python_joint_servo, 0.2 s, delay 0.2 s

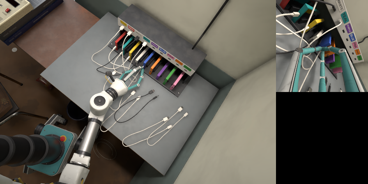R joints -16 20 -6 94 -67 -28 153, 567 -411 50, 90 -36 -26, -21 -86 46, 0, tips 0 -7 199, 2 2 197, -6 6 199. Torso joints 465. Base. Camera 180 -464 841, 32 3 -95, 33 -94 8
arm.servo_j([-0.271, 0.346, -0.097, 1.639, -1.165, -0.484, 2.674])
arm.gripper.move(0.000)
arm.move_thumb(0.000, -0.007, 0.199)
arm.move_index(0.002, 0.002, 0.197)
arm.move_middle(-0.006, 0.006, 0.199)
torso.move(0.465)
base.move(0.000, 0.000, 0.000)

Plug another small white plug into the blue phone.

arm.servo_j([-0.280, 0.265, 0.003, 1.612, -1.297, -0.363, 2.790])
arm.gripper.move(0.002)
arm.move_thumb(0.000, 0.003, 0.195)
arm.move_index(-0.007, -0.004, 0.193)
arm.move_middle(0.008, -0.004, 0.192)
